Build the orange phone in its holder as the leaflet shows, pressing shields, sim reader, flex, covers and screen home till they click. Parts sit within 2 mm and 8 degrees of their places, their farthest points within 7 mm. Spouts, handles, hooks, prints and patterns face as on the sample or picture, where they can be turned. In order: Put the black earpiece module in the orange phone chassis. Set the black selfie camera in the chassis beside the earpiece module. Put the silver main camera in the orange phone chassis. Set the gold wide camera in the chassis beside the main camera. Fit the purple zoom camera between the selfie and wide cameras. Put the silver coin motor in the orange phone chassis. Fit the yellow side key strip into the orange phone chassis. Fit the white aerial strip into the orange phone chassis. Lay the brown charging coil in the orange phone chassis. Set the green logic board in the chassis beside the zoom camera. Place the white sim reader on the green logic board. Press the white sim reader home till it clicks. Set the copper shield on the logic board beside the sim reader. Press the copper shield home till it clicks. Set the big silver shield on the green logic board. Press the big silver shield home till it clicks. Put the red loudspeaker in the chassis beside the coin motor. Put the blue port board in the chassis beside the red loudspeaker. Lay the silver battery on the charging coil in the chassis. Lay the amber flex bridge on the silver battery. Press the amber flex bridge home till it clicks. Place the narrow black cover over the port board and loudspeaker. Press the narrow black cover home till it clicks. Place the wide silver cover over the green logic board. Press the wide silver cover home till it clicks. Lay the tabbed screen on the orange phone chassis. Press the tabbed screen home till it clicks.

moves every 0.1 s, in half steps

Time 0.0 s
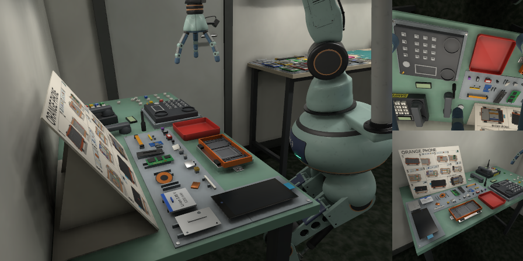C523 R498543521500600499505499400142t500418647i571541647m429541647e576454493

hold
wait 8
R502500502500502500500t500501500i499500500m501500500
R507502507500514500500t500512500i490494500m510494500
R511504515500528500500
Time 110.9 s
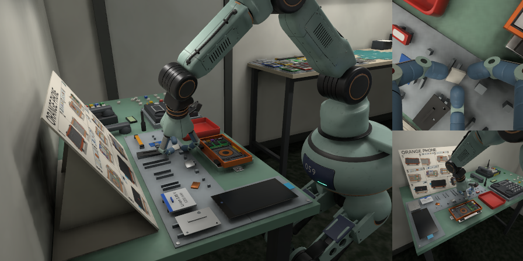C523 R481600449490592539533540414026t500479633i518511633m482510632e555495453

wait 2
Rt500505500i496497500m504498501
hold
Rt500505500i495497500m504498501
Rt500499500i499500500m501500500
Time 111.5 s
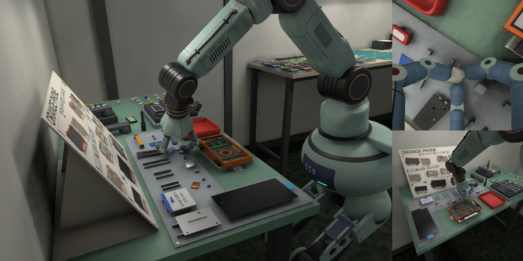C523 R481600449490592539533540414018t500483633i516508634m485508633e555495453

Rt500501498i496498497m503499497
Rm504498497
hold
Ri497499498
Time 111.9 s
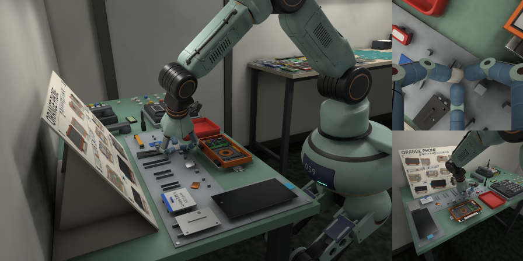C523 R481600449490592539533540414018t500483631i515508632m485508632e555496453

R501492498t500501500
R504476490
R514460485496500500500
R533450485484500500500
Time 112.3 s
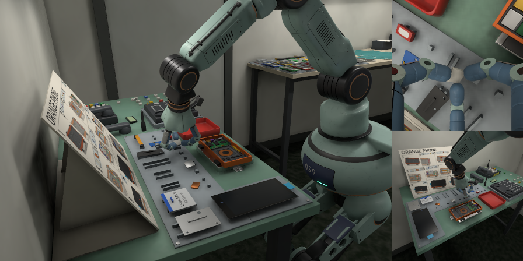C523 R484594447490593536533537413018t500483632i515508632m485508632e557493453

R555458494472502499500
R577478507468502499500
R587492515468500499500
R589498519471500498500
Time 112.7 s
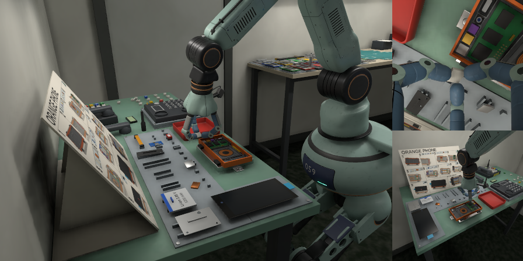C523 R498590447490598516533519407018t500483632i515508632m485508632e572481462

R586500520471500498500
R580504518469500497500
R564510514471500498500
R539520510473500498500
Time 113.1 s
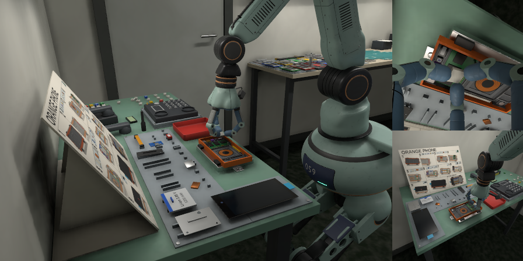C523 R516591450490599491533495406018t500483632i515508632m485508632e587473469

R516520505483500497500
R505512503492500498500
hold
hold
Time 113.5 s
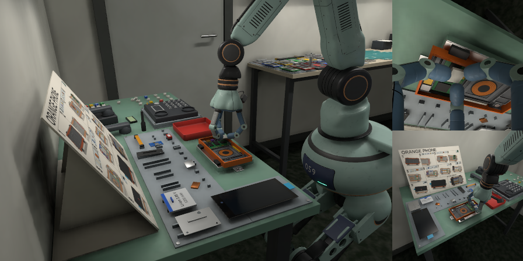C523 R517593451491599485533489406018t500483632i515508632m485508632e586473469

hold
R497502498498494487500
R497502498496490476500
R496502500496492484500
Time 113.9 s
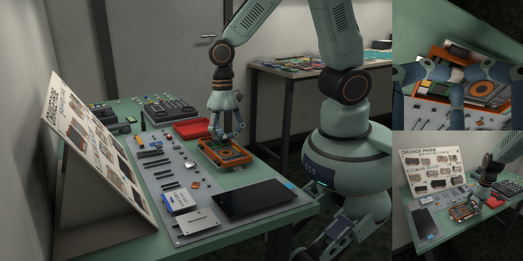C523 R517594450502599483536484408018t500483632i515508632m485508632e582475469

R498502499499496495500
hold
hold
Rt500501500i498499499m503498498
Rt500501500i499500499m501499499
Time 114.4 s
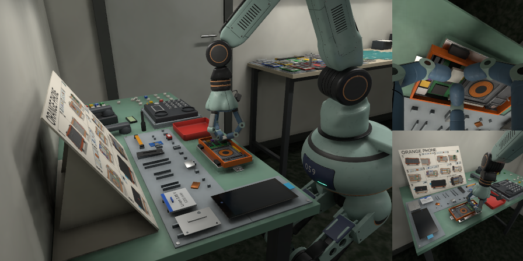C523 R517594450503599483537483409018t500483632i515508632m485508632e580476469

Rt500499500i501501500m499501500
Rt500497500i503501500m497502500
hold
Ri502501500
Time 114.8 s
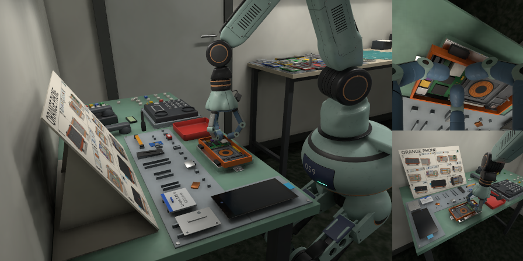C523 R517594450503599483537483409022t500481632i517509632m484509632e580476469

hold
hold
R500486500m500501500
R500472500
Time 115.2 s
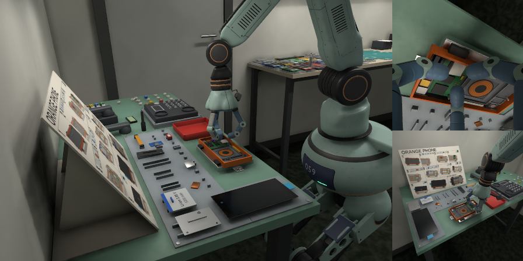C523 R517594450503599483537483409024t500480632i518510632m482510632e581475469

R502468501
R499472502
R497482501
R500494500
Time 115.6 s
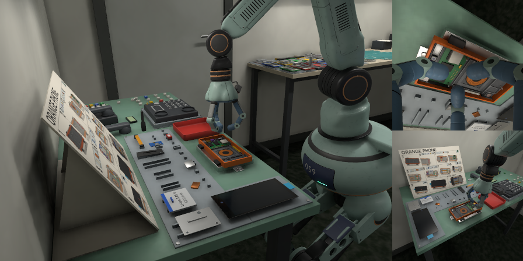C523 R517587450503599483537483409025t500480632i518510632m482510632e584474469

hold
hold
Rt500494500i505503500m495503500
Rt500487504i515509508m484509508
Rt500481511i524515514m475514514
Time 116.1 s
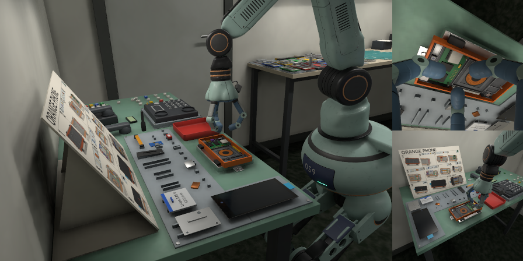C523 R517587450503599483537483409037t500474633i523513635m477514635e585474469

Rt500467513i530518512m469518512
Rt500464509i532519506m468518506
Rt500465504i529517501m471517501
Rt500475500
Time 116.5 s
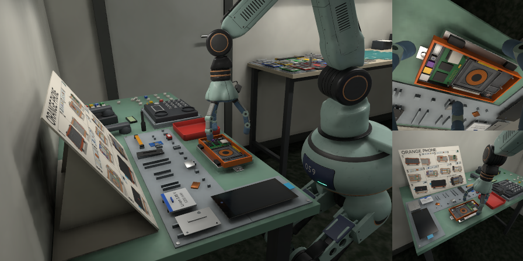C523 R517587450503599483537483409126t500432648i562536648m437536648e585474469

Ri509505499
hold
hold
R483500501505500503500
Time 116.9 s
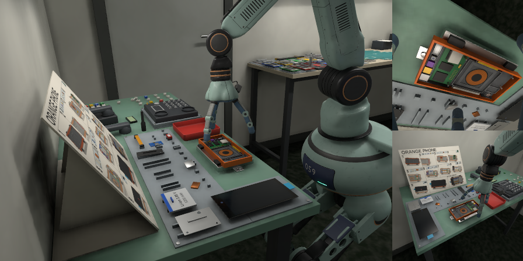C523 R517587450503599483537483409142t500418646i571541647m429541647e585474469

R461500502512500507500
R439500505514498511500
R423500507516498512500
R430508507516498512500
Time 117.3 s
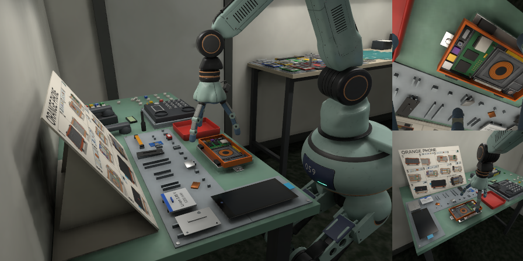C523 R507587452498600492538493408142t500418646i571541647m429541647e578477468

R450514505514498511500
R476512502509500508500
R491504499504500505500
hold
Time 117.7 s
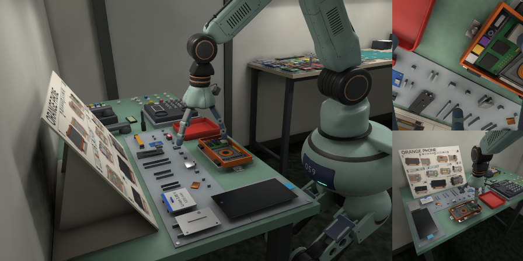C523 R497589453491600501539504408142t500418646i571541647m429541647e574479466

hold
R502506501
R501508503
R501508503
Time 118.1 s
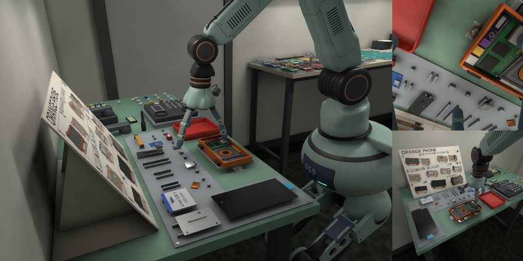C523 R498590453491600501539504408142t500418646i571541647m429541647e574479466

R501506503
R500504504500502500500
R499502506500506500500
R498502508500508500500
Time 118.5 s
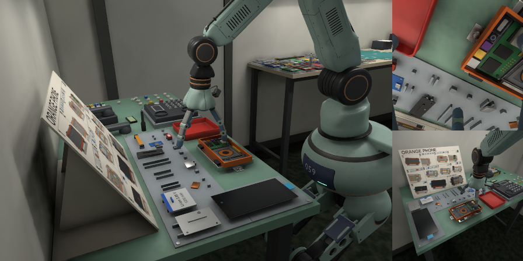C523 R497591454491600501537504407142t500418646i571542647m429541647e573479466

R496500510500506500500
R497500505500504500500
Ri499498500
hold
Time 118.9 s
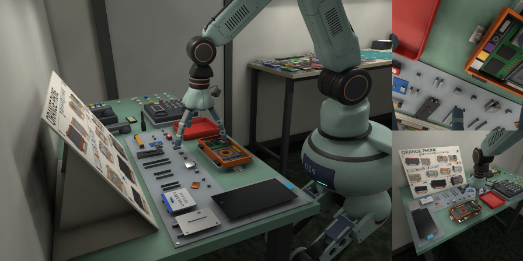C523 R497591455492600501534504406142t500418646i572542646m429541647e573479467

hold
R500492500
R503484499i500501500
R513486498498498499500
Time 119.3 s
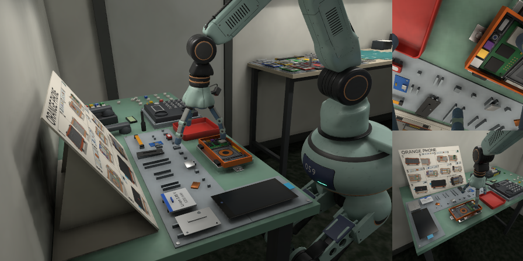C523 R497589455491600501534504406142t500418646i571540646m429541647e574479467

R527492498499496495500
R544494497500496493500
R560498494
R564500495500496496500
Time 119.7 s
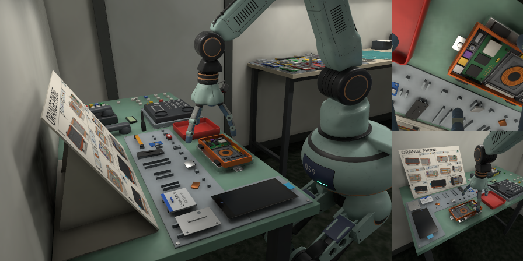C523 R504588454495600500536502407142t500418646i571541646m429541647e580476468

R561500495500496493500
R549500497498496492500
R534500498500496493500
R518500497500498496500
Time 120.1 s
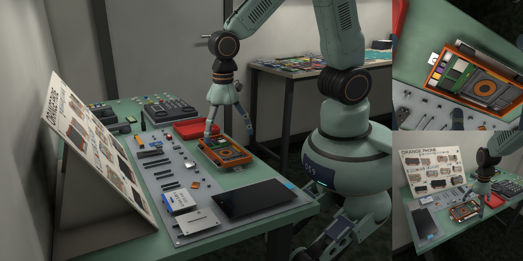C523 R517588453499600500539500408142t500418646i571541646m429541647e586474468

hold
hold
hold
hold
R500498500t500506500i494496500m506497500
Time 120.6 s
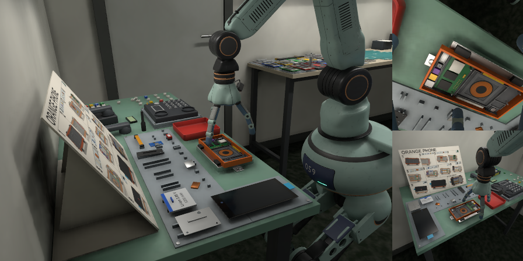C523 R518588453500600500539500408142t500418646i570541646m429541647e586474469

R500496500t500513500i489493500m511494500
Rt500512500i490494500m509494500
Rt500509500i490494500m509495499
Rt500506500i490494500m509495500
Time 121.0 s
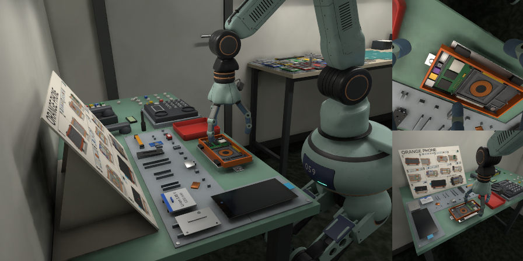C523 R518587453500600500539500408117t500433647i557533647m442533647e586473469

Rt500505500i490494500m509494500
Rt500505500i490494500m510494500
Rt500506500i490494500m510494500
Rt500508500i490494500m510494500
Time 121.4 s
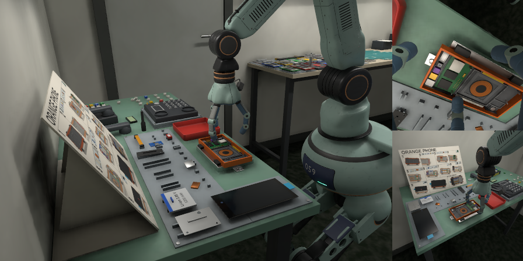C523 R518587453500600500539500408093t500440647i544525647m454526647e586473469

Rt500509500i490494497m510494499
Rt500509500i490494492m510494494
Rt500508500i488493487m510494490
Rt500508500i490494490m511494488
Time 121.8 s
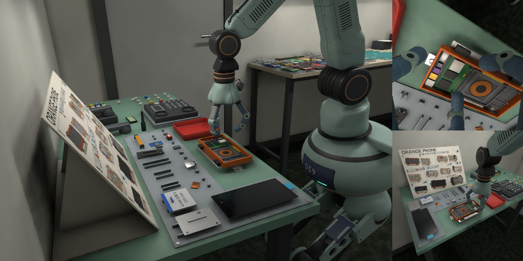C523 R518587453500600500539500408064t500451647i529517636m468518639e586473469

Rt500511493i490495494m510494491
Rt500512490i491495498m510495496
Rt500512488i490494499m509495499
Rt500511492i495497500m505497500
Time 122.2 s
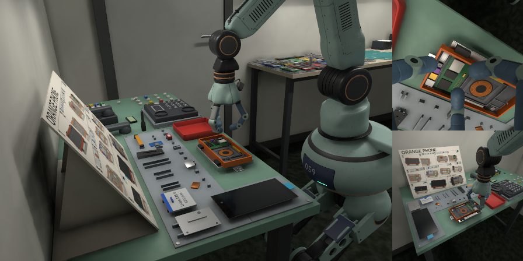C523 R518587453500600500539500408039t500465637i520511633m478513633e586473469

Rt500509496i496498500m505497500
Rt500507499i498499500m504498500
Rt500505500
Rt500504500
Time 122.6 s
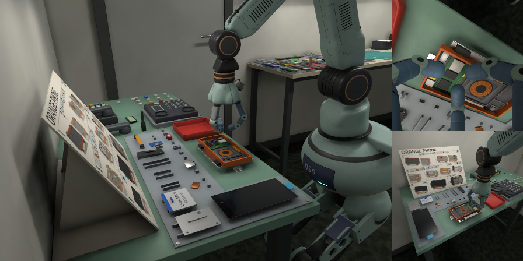C523 R518587453500600500539500408025t500476633i516509633m484510633e586473469

Rt500503499i498499499m502499499
R500500500500502500500t500505500i496497500m504497500
R497508498501514498500t500505500i496497500m505497500
R495516497502528497500t500505500i496498500
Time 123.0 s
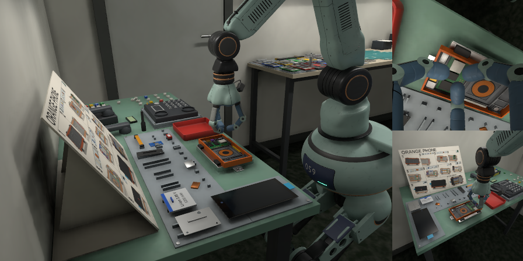C523 R518588453500600500535500406017t500481633i513507633m487507633e585474468

R496518495502534497500t500505500i495498500m505497500
R496518495500534496500t500505500i495498500m505497500
R496516495502534497500t500505500i496497500m505497500
R496518495502534497500t500505500i496497500m505497500
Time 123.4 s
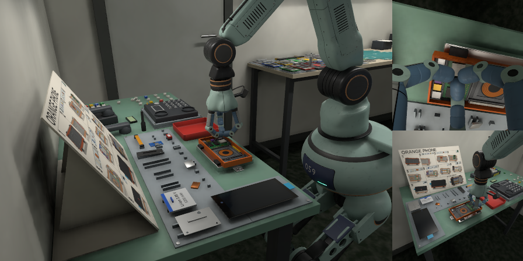C523 R517592452504600501506501400003t500488633i508504633m493504633e581476467

R496518495502534497500t500505500i496497500
R495516497503532495500t500505500
R497514498502518497500t500506500
R498512499t500502498i496498497m505498497
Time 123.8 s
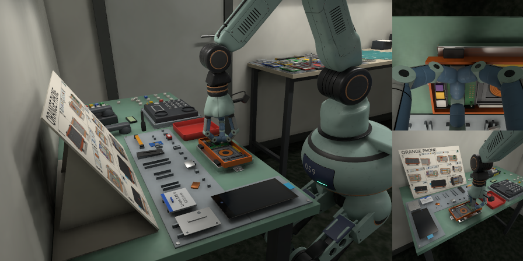C523 R516596451507600502488503401000t500492634i507503635m493503635e576478466

R503512499t500503497i494497496m506497496
R503514499500500500500m506497496
R502518501
R502520501
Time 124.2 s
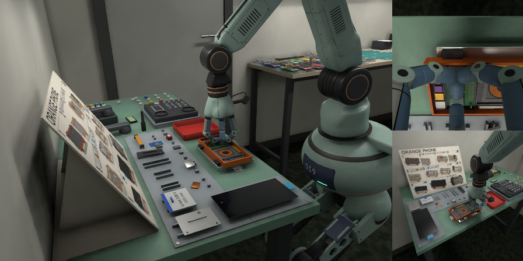C523 R516596451507600502488502401000t500492633i507503633m494502633e576478466

R502520501
hold
hold
R503508502t500501499i497499498m503499498
R502496501502500501500t500494501i504503500m496503500
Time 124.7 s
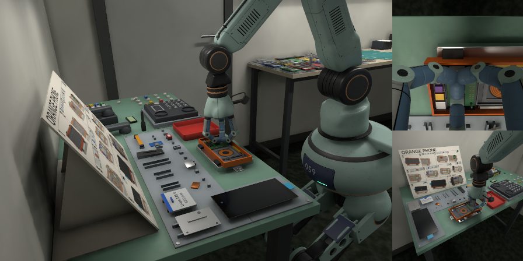C523 R516596451507600502488503401000t500492632i506503633m494503633e576478466

R502480497502504501500t500487501i512507500m488508500
R497466489501508503500t500486501i514508500m486509500
R488470469501518503500t500491500
R481480451501528503500
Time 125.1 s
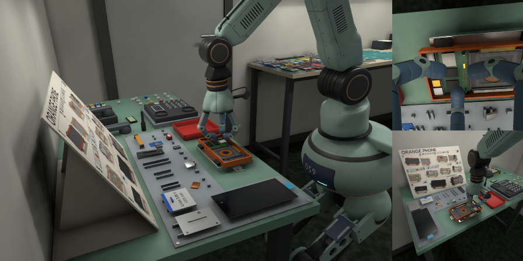C523 R515591446506600502477503403029t500477633i519511633m481511633e578477466

R476490436501532503500i502501500m498501500
R473496429501534503500
R473500429501532503500
R473502429500532504500
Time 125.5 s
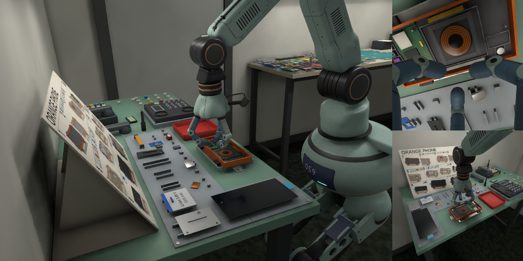C523 R509590431504600502453504412031t500477633i520512633m480512633e573480461

R476502429498532503500
R476500429499532502500
R474500428499534502500
R474500428500534504500
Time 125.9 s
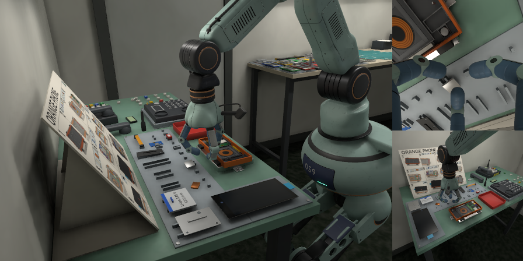C523 R503590415503600501432503426031t500477633i520512633m480512633e568485454

R474500428500534504500
R474504431498534503500
R475514440498532503500
R482526454498530503500
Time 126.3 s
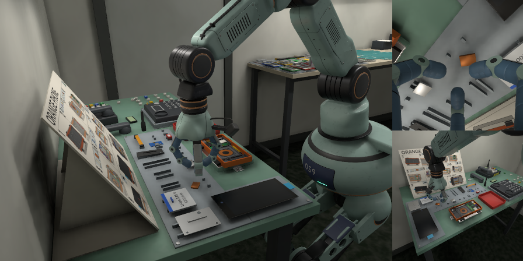C523 R498592401501600501416501446031t500477633i520512633m480512633e562492446

R491532473498526503500
R497530489499520502500
R499518497499510502500
hold
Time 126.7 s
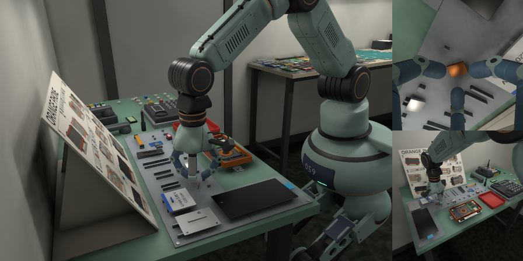C523 R497597398500600500410500457031t500477633i520512633m480512633e560495444

hold
hold
R500504500
R502510501
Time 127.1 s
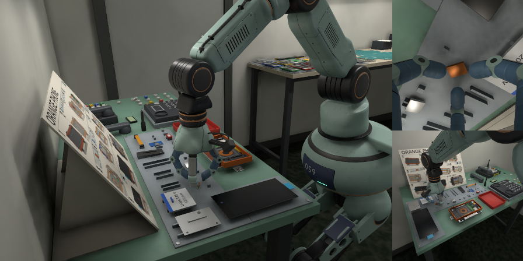C523 R497597398500600500410500456031t500477633i520512633m480512633e560495444

R502514501
R500514500
R500512500
R500510500
